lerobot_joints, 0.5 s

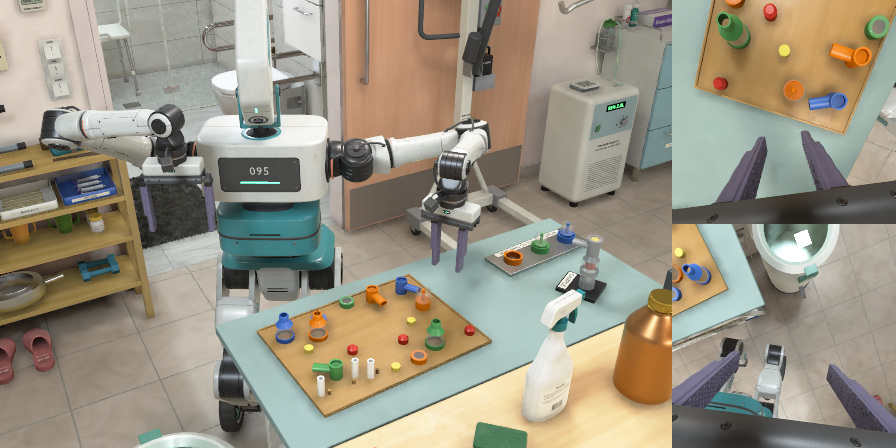R joints 132 44 -94 116 -51 98 -106, 320 -160 226, 0 0 -100, 1 -100 0, 128. L joints 60 104 -45 120 -76 100 -10, 287 465 106, 0 1 -100, -50 -86 0, 51. Torso joints 244. Base. Camera 1713 281 1030, -87 -5 -50, -5 100 -2
{"right_j1.pos": 132.5, "right_j2.pos": 43.6, "right_j3.pos": -94.5, "right_j4.pos": 116.5, "right_j5.pos": -51.3, "right_j6.pos": 98.3, "right_j7.pos": -106.0, "right_grip.pos": 100, "left_j1.pos": 59.7, "left_j2.pos": 104.1, "left_j3.pos": -45.4, "left_j4.pos": 120.1, "left_j5.pos": -76.5, "left_j6.pos": 99.6, "left_j7.pos": -10.3, "left_grip.pos": 40, "t1.pos": 243.9, "forward.pos": 0.0, "left.pos": 0.0, "turn_left.pos": 0.0}

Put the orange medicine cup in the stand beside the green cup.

{"right_j1.pos": 132.5, "right_j2.pos": 43.7, "right_j3.pos": -94.5, "right_j4.pos": 116.5, "right_j5.pos": -51.3, "right_j6.pos": 98.3, "right_j7.pos": -106.0, "right_grip.pos": 100, "left_j1.pos": 58.7, "left_j2.pos": 86.7, "left_j3.pos": -39.6, "left_j4.pos": 120.2, "left_j5.pos": -81.7, "left_j6.pos": 107.5, "left_j7.pos": 3.8, "left_grip.pos": 40, "t1.pos": 244.0, "forward.pos": 0.0, "left.pos": 0.0, "turn_left.pos": 0.0}
